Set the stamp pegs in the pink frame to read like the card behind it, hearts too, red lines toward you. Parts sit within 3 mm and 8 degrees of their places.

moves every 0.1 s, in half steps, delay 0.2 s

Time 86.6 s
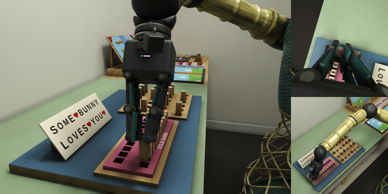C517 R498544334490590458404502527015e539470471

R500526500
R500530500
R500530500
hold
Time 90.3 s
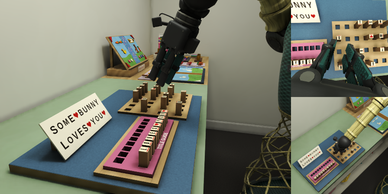C517 R511534408468591526568503574026e580409477

R527516591502578497500e502496505
R527520591504576498500e498498512
R524522587504574498500e494500515
R523524577502568497500e490502517
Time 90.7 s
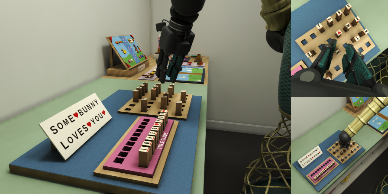C517 R517537428488591539597502525026e581407479

R519524564502556497500e488504516
R514520545501538498500
R508514523501522498500
R504506509501510498500
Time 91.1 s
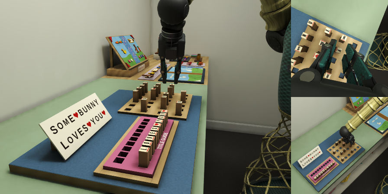C517 R522542444509591541598500479026e579407483

hold
hold
R501514498
R499526497
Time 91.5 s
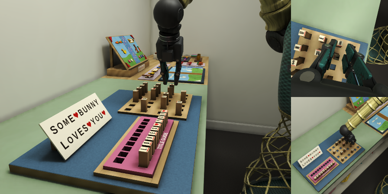C517 R522543446512591540596499472026e579408483

R498526499
R500518500e491510495
Re494504499
R500504500
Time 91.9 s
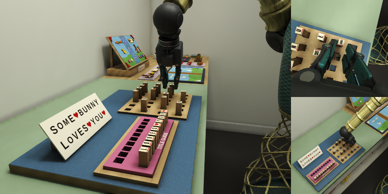C517 R522548446512591541596499472026e577410481

hold
hold
R500498500502500501482
hold
